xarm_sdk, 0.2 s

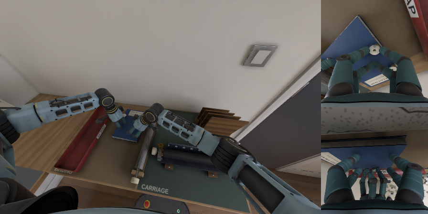R 437 216 45, 6 59 -81, -100 10 0, 61, tips 19 -38 131, 19 39 131, -19 38 131, -19 -38 131. L 460 304 37, 7 -5 -100, 65 76 0, 17, tips 19 17 130, 19 -17 130, -19 -5 126, -19 5 126. Base. Camera 129 13 587, 67 11 -74, 16 -99 0
right.set_servo_cartesian([437.1, 216.2, 45.2, 180.0, 36.3, -95.7])
right.set_gripper_position(464)
right.move_thumb(18.7, -38.5, 131.0)
right.move_index(18.6, 38.7, 131.2)
right.move_middle(-18.6, 38.1, 130.8)
right.move_ring(-18.6, -38.1, 131.0)
left.set_servo_cartesian([460.3, 304.0, 37.3, 179.8, 5.1, 139.1])
left.set_gripper_position(132)
left.move_thumb(19.1, 16.7, 129.9)
left.move_index(18.6, -16.9, 130.3)
left.move_middle(-18.6, -5.4, 125.9)
left.move_ring(-18.6, 4.7, 126.1)
base.move(0.0, 0.0, 0.0)

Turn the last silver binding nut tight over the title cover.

right.set_servo_cartesian([438.4, 215.3, 34.5, 180.0, 36.1, -95.9])
right.set_gripper_position(482)
right.move_thumb(20.4, -41.1, 132.0)
right.move_index(18.6, 38.8, 132.2)
right.move_middle(-18.6, 37.6, 130.8)
right.move_ring(-18.6, -37.6, 131.0)
left.set_servo_cartesian([460.2, 303.6, 36.9, 179.7, 4.8, 135.6])
left.set_gripper_position(19)
left.move_thumb(18.5, -6.3, 118.3)
left.move_index(18.6, 17.9, 109.4)
left.move_middle(-18.6, 15.5, 112.4)
left.move_ring(-18.6, -15.8, 113.3)
base.move(0.0, -0.1, 0.0)
